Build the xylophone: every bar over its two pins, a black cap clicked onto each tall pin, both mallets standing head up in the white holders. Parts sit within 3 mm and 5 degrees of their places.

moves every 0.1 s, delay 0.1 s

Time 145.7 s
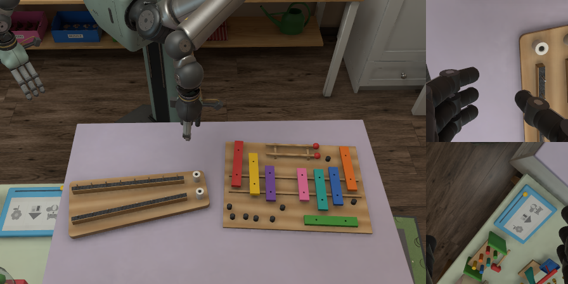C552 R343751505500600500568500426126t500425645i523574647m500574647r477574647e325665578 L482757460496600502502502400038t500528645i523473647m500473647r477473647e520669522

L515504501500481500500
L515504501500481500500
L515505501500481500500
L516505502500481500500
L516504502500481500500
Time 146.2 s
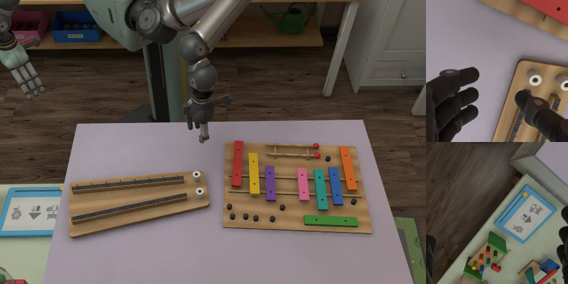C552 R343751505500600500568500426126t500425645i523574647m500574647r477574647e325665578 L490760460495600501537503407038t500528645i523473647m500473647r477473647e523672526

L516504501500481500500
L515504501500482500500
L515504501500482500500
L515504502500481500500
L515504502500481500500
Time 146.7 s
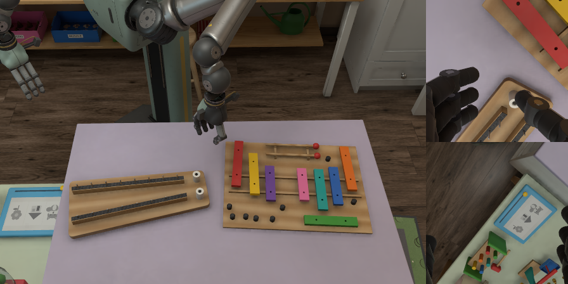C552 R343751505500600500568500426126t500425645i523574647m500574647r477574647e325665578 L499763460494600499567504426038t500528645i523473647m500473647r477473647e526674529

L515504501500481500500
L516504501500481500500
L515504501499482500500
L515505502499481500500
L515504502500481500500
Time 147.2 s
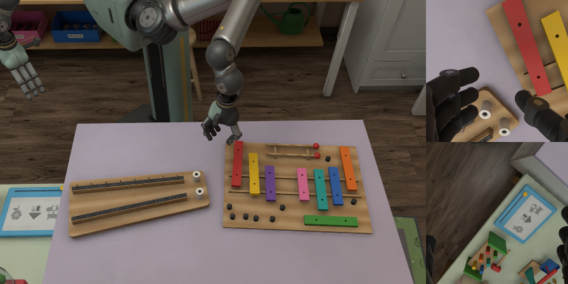C552 R343751505500600500568500426126t500425645i523574647m500574647r477574647e325665578 L507766460494600497589504454038t500528645i523473647m500473647r477473647e528677533

L516504501500481500500
L515506501500482500500
L514507501500482500500
L514509501500483500500
L514511502499486500500
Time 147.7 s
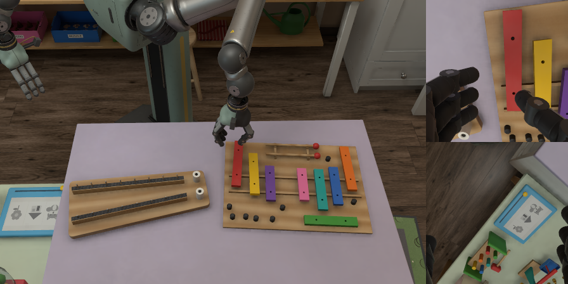C552 R343751505500600500568500426126t500425645i523574647m500574647r477574647e325665578 L514770460495600495598504483038t500528645i523473647m500473647r477473647e530680535

L511514502499492500500
L508516502
L503510501
hold
L500499501
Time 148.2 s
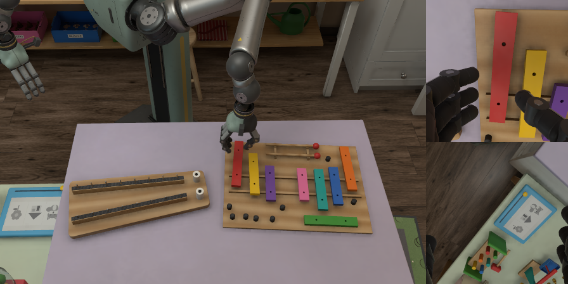C552 R343751505500600500568500426126t500425645i523574647m500574647r477574647e325665578 L518776460495600494599504490038t500528645i523473647m500473647r477473647e531683535

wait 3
L500498502
L500498503500499500500
hold
L500499501500500500500
L500499501
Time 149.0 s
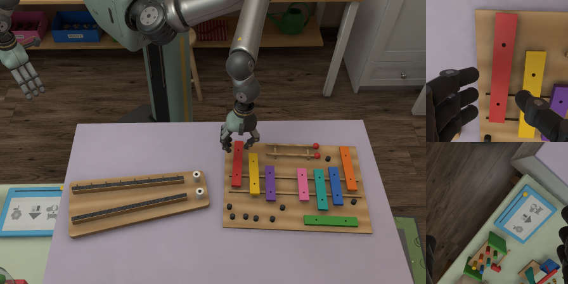C552 R343751505500600500568500426126t500425645i523574647m500574647r477574647e325665578 L518776460495600494599504491038t500528645i523473647m500473647r477473647e531683535

hold
L500504502t500499500
L500512502t500495499i500502500m500502500r500502500
L501521502t500498500i500501500m500501500r500501500
L502529502499500500500t500497499i500502500m500502500r500502500
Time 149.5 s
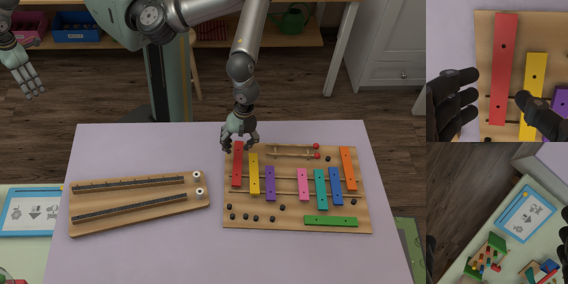C552 R343751505500600500568500426126t500425645i523574647m500574647r477574647e325665578 L518781460495600495599504491035t500526645i523474646m500474646r477474646e532685534

L502530503t500501500e506517495
L501524502
L500516501
L500511501
L500507501
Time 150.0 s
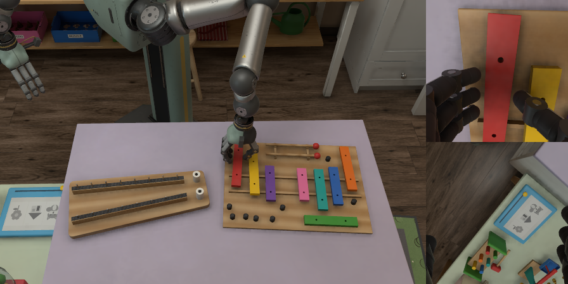C552 R343751505500600500568500426126t500425645i523574647m500574647r477574647e325665578 L519793461495600494599504491034t500526645i523475646m500475646r477475646e534691532

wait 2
L500499501
hold
Lt500497500i500503500m500503500r500503500
Lt500496500i500505500m500505500r500505500
hold
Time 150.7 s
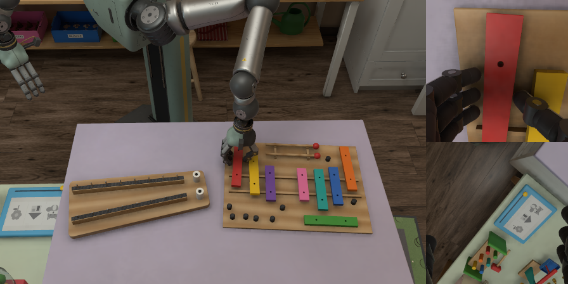C552 R343751505500600500568500426126t500425645i523574647m500574647r477574647e325665578 L519794460495600494599504491032t500526645i523476646m500476646r477476646e534691532

Lt500496500i500505500m500505500r500505500
Lt500501500i500501500m500505500r500505500
Lt500497500m500501500r500501500
Lt500492498i500503499m500502499r500502499
L500499501t500486496i500506498m500504498r500504498
L500494501t500487495m500506498r500505498
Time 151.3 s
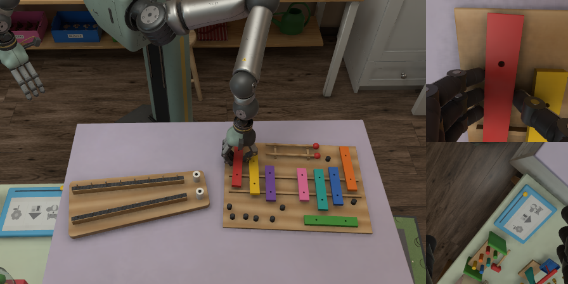C552 R343751505500600500568500426126t500425645i523574647m500574647r477574647e325665578 L519794460495600494599504491026t500523645i523479647m500479647r477479647e534691532

L500486501t500487496i500508498m500507498r500507498
L498475501
L493464500
L482463496
L467472490500498500500
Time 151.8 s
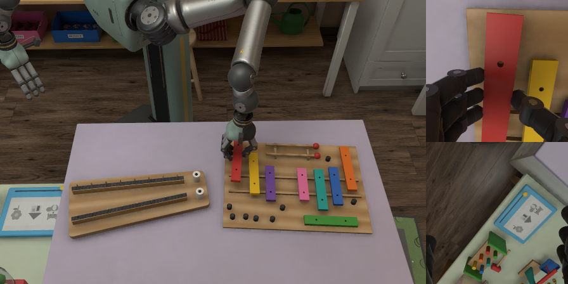C552 R343751505500600500568500426126t500425645i523574647m500574647r477574647e325665578 L517782460496600494599504491025t500523645i523480647m500480647r477480646e532686534

L455485486501497500500e497502472
L451493484501497500500e496504465
L450497484501497500500e489495462
L449498485501497500500e485492460
L449498486501497500500e482492459
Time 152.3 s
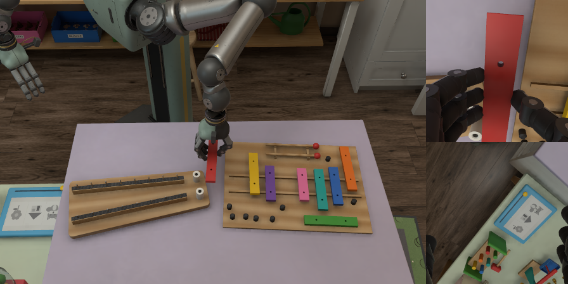C552 R343751505500600500568500426126t500425645i523574647m500574647r477574647e325665578 L492776451496600495600504496025t500523645i523480647m500480647r477480646e527684516

L450497486500496500500e481496459
L450498485500496500500e478497459
L450498485501497501500e474496460
L450498485501497501500e473500459
L449497484500497500500e474511457
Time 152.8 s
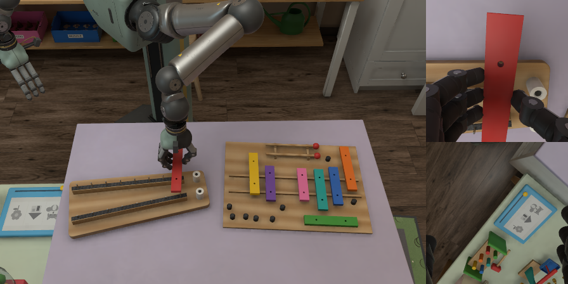C552 R343751505500600500568500426126t500425645i523574647m500574647r477574647e325665578 L462775441497600497600503503025t500523645i523480647m500480647r477480646e515682494

L452497485500497500500e475518459
L458498487500497501500e475516466
L462497488500497501500e472503473
L462497489500498500500e466490478
L459497488500498500500e459483480
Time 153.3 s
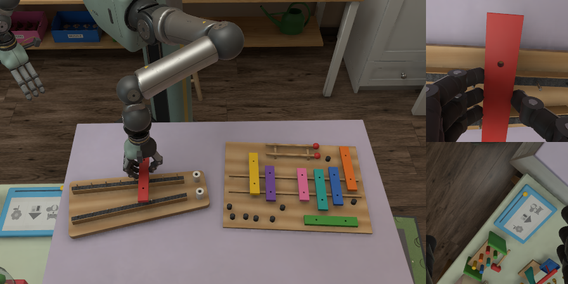C552 R343751505500600500568500426126t500425645i523574647m500574647r477574647e325665579 L439775433497600498600503509025t500523645i523480647m500480647r477480646e500685476

L456497487500497501500
L452497485500497501500
L450498485500497501500
L449498485501497501500
L452498485501497501500
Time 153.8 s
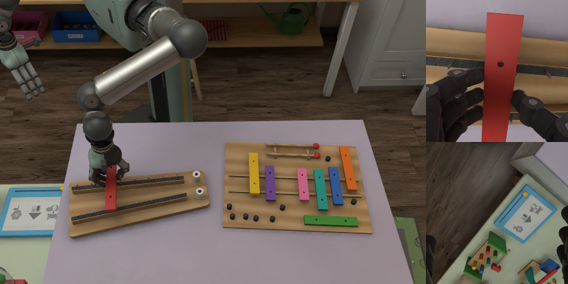C552 R343751505500600500568500426126t500425645i523574647m500574647r477574647e325665579 L412774425497600499599504515025t500523645i523480647m500480647r477480646e473677468

L454499486500497500500
L463502489
L476506493500499501500
L488507497
L496503499
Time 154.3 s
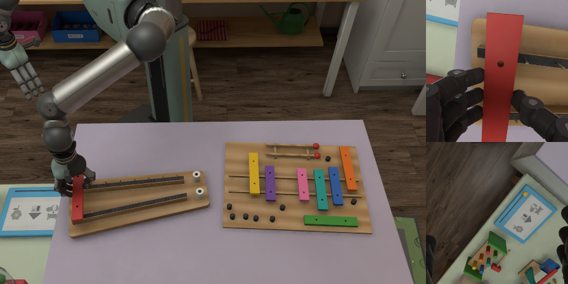C552 R342751505500600500568500426126t500425645i523574647m500574647r477574647e325665579 L395777419496600500598504518025t500523645i523480647m500480647r477480646e454677464

hold
hold
L500499502
L500500501499500500500
L500502500
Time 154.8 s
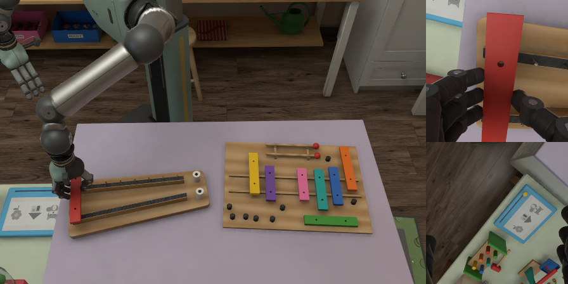C552 R343751505500600500568500426126t500425645i523574647m500574647r477574647e325665579 L395777419496600499598504518025t500523645i523480647m500480647r477480646e454678464

L499503500499499501500
L499504500
L499504500
L500504500499500500500
L500504501
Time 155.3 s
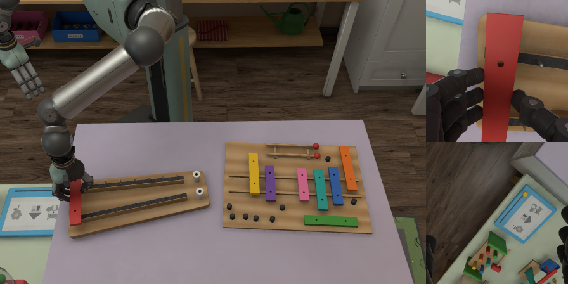C552 R343751505500600500568500426126t500425645i523574647m500574647r477574647e325665579 L394780418495600498598505518025t500523645i523480647m500480647r477480646e454679464

L500504502
L500504502
L500505501
L501505501
L501504501
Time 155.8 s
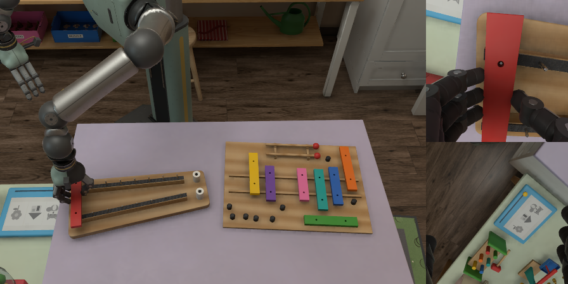C552 R343751505500600500568500426126t500425645i523574647m500574647r477574647e325665579 L394783418495600498598505518025t500523645i523480647m500480647r477480646e454681463

L500504502
L500504502
L500504501
hold
hold
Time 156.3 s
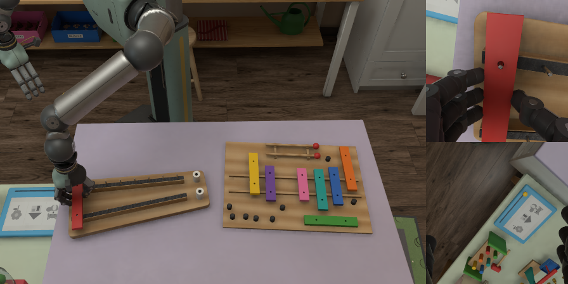C552 R343751505500600500568500426126t500425645i523574647m500574647r477574647e325665579 L394786418495600498598505518025t500523645i523480647m500480647r477480646e454682462

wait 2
L500498502t500488496i500506498
Lt500495498i500503499m500503499r500503499
L500497501t500501500i500499500m500499500r500499500
hold
L501497501i500499500m500499500r500499500
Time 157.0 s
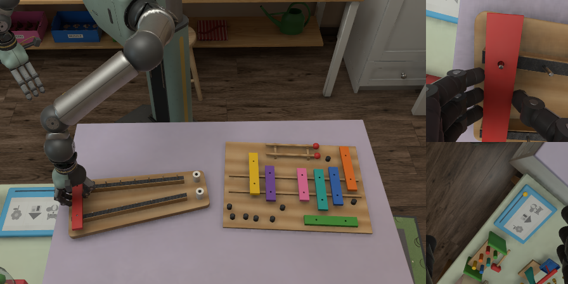C552 R343751505500600500568500426126t500425645i523574647m500574647r477574647e325665579 L394785418495600498598505518028t500524645i523478647m500478647r477478647e454682462

L501497502t500501500i500499500m500499500r500499500
L500496502t500502500i500498500m500498500r500498500
L500494501t500505500i500495500m500495500r500495500
L500486501t500504500
L500479501
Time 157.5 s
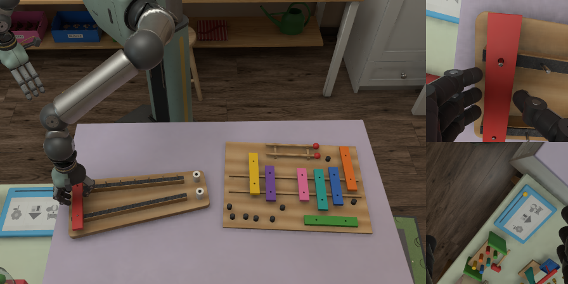C552 R343751505500600500568500426126t500425645i523574647m500574647r477574647e325665579 L394781418495600498598505518036t500528645i523474647m500474647r477474647e454680463

L500476502t500501500
L500477502
L500485501
hold
hold
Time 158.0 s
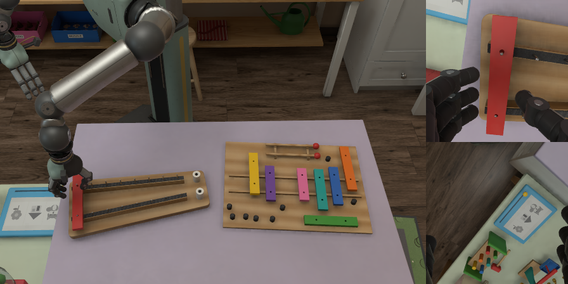C552 R343751505500600500568500426126t500425645i523574647m500574647r477574647e325665579 L394774418495600498598505518038t500529645i523473647m500473647r477473647e455676465

hold
B499501500
B496508497
B489520493
B482534489
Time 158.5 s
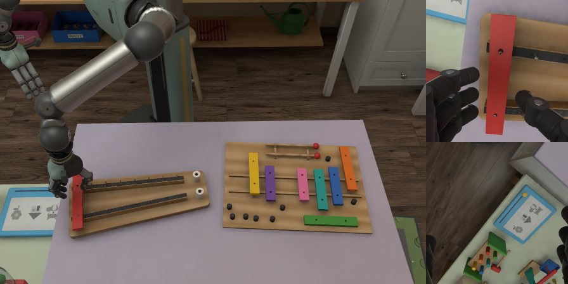C552 R345751505501600500567499426126t500425645i523574647m500574647r477574647e329665578 L395774418496600498598505517038t500529645i523473647m500473647r477473647e457676464

B476544486
B475547485
B475545486
B480537488
B487525491
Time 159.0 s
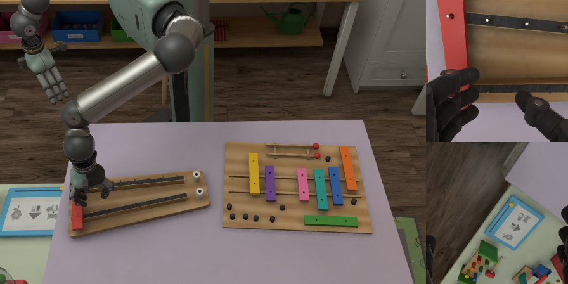C552 R367751499500600500563500422126t500425645i523574647m500574647r477574647e353665574 L413774410495600498599506513038t500529645i523473647m500473647r477473647e476676453

B495510496
hold
hold
hold
hold
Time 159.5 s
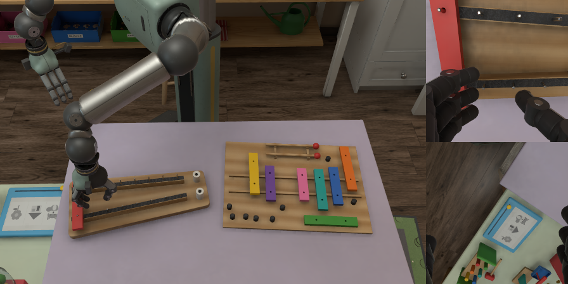C552 R367751500501600500562500422126t500425645i523574647m500574647r477574647e355665574 L413774410495600498599505512038t500529645i523473647m500473647r477473647e477676452

hold
hold
hold
hold
hold
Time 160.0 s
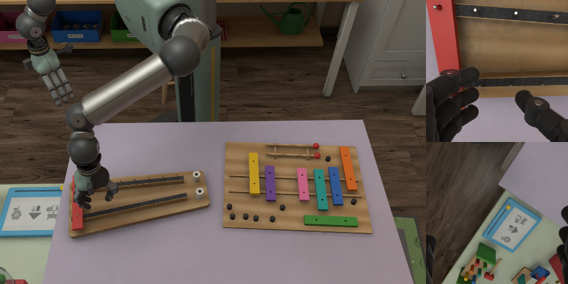C552 R368751499500600500562500422126t500425645i523574647m500574647r477574647e355665574 L414774409495600498599505512038t500529645i523473647m500473647r477473647e477676452

L510499502
L521499502
L535499503500501500500
L546499504
L551498505499501500500
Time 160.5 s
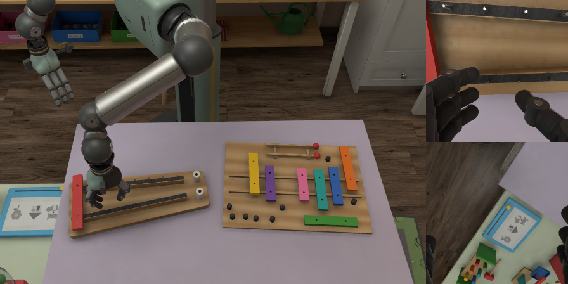C552 R368751499500600500562500422126t500425645i523574647m500574647r477574647e356665574 L428774410495600498599505511038t500529645i523473647m500473647r477473647e490676453

L554498505499501500500
L555499505
L556499506500502499500
L555499506e541505516
L556499506499501499500e538502520
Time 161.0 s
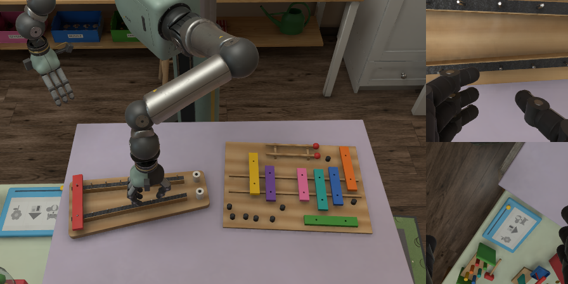C552 R368751499500600500562500422126t500425645i523574647m500574647r477574647e355665574 L460774412495600497600506508038t500529645i523473647m500473647r477473647e518682459

L555498506499501499500e536502522
L554499507e533500524
L555498507500501499500
L556499507500502499500
L556499507
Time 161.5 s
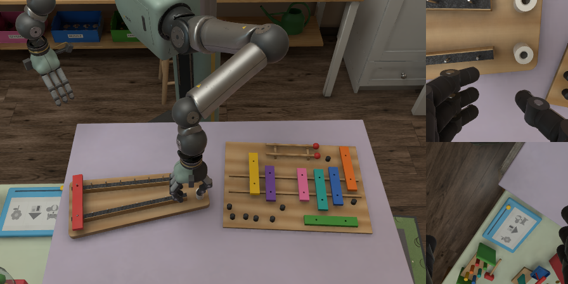C552 R368751499500600500562500422126t500425645i523574647m500574647r477574647e355665574 L487774415495600497600505505038t500529645i523473647m500473647r477473647e536680473

L556499508499501499500
L555499508
L555499509500501500500e515495526
L554499509500501500500
L554499510499501499500
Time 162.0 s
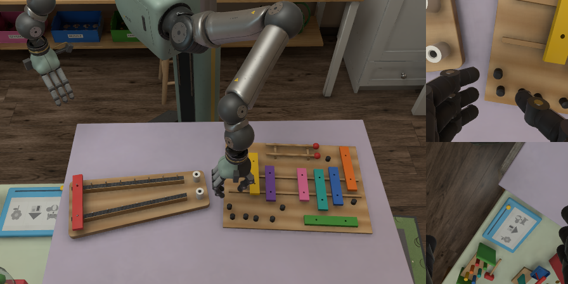C552 R368751499500600500562500422126t500425645i523574647m500574647r477574647e355665574 L520774420495600496600505503038t500529645i523473647m500473647r477473647e545676489

L555499511499501499500
L553499511499502500500
L554499512
L554499514
L554499515500501499500
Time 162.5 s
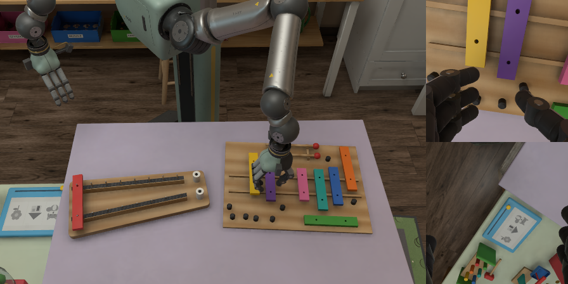C552 R368751499500600500562500422126t500425645i523574647m500574647r477574647e355665574 L547774425495600495600505501038t500529645i523473647m500473647r477473647e548673500

L552499516
L551499518499501500500
L552499521499502500500
L551499524
L549499527499501499500
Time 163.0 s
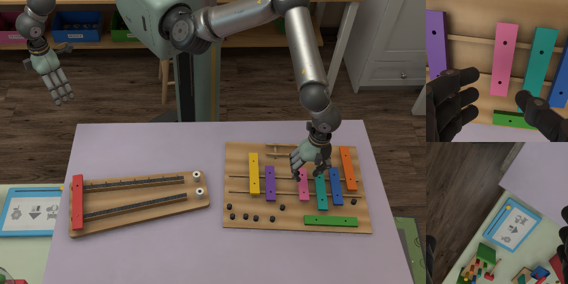C552 R368751499500600500562500422126t500425645i523574647m500574647r477574647e355665574 L577775437495600495600505498038t500529645i523473647m500473647r477473647e550673506

L547499530499501499500
L547499532
L546499532500501500500
L545501530
L542507528499501499500
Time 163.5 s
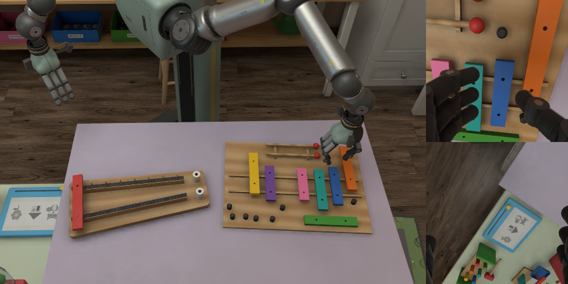C552 R368751499500600500562500422126t500425645i523574647m500574647r477574647e355665574 L602775453495600494600505496038t500529645i523473647m500473647r477473647e552675511

L534514524
L521518515500501500500
L508517507
L502510502
hold
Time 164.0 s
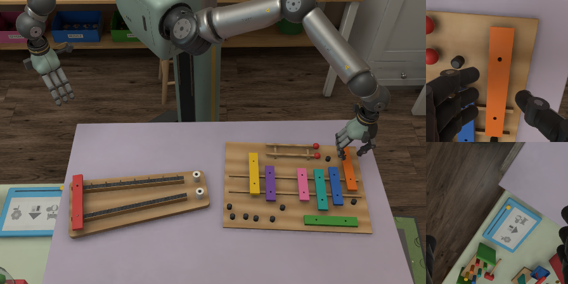C552 R368751499500600500562500422126t500425645i523574647m500574647r477574647e355665574 L610783458495600494600505495038t500529645i523473647m500473647r477473647e556681511

hold
hold
L499508503t500498500i500502500m500502500r500502500
L498518504499499499500t500497499
L499521503t500499500
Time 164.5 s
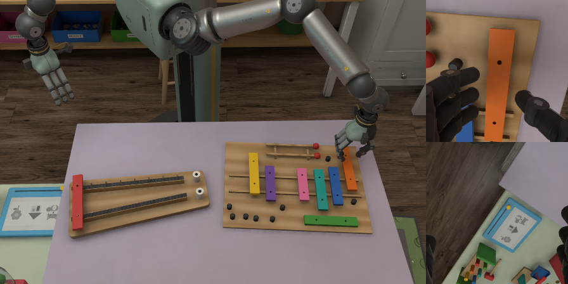C552 R368751499500600500562500422126t500425645i523574647m500574647r477574647e355665574 L609788459496600493600504496035t500527645i523474647m500474647r477475647e557682512

L499519502t500499500
L500514501
L500510500
L500505501
hold
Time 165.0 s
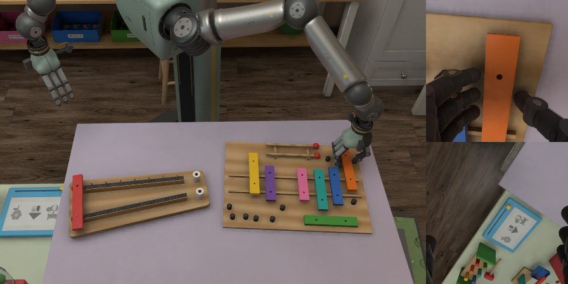C552 R368751499500600500562500422126t500425645i523574647m500574647r477574647e355665574 L609794459496600493600503496034t500527645i523475647m500475647r477475647e559687511

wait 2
Lt500499500i500502500m500502500r500502500
Lt500495500i500505500m500505500r500505500
Li500505500m500505500r500505500
Lt500495500i500505500m500505500r500505500
Lt500501500i500502500m500505500r500505500
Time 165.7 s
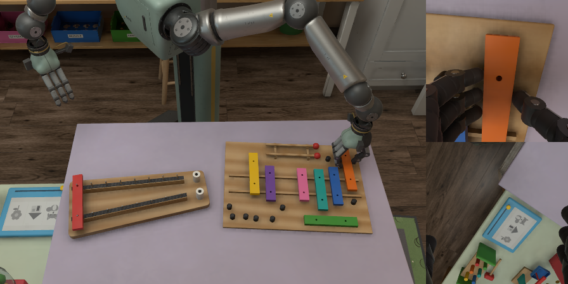C552 R368751499500600500562500422126t500425645i523574647m500574647r477574647e355665574 L609794459496600493600503496027t500524645i523479647m500479647r477479647e559687512

L500499501t500495498i500502499m500502499r500502499
Lt500490496i500504498m500504498r500504498
Lt500485495i500506498m500505498r500505498
L500498501
L500490501m500506498
